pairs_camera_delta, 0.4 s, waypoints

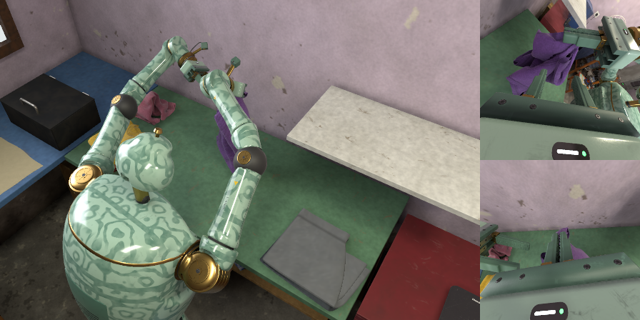R -8 -250 1517, 32 -10 94, 91 28 -29, 3. L -98 -256 1558, 67 73 -16, -39 16 -91, 50. Base. Camera 1296, 0 -69 -72

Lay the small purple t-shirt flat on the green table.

R: position x=-1 y=-1 z=+0 grip=+1 | L: position x=+3 y=+4 z=-1 rotation rx=+0.0 ry=-0.1 rz=+0.0 | base forward=+0 left=+0 turn_left=+0.0
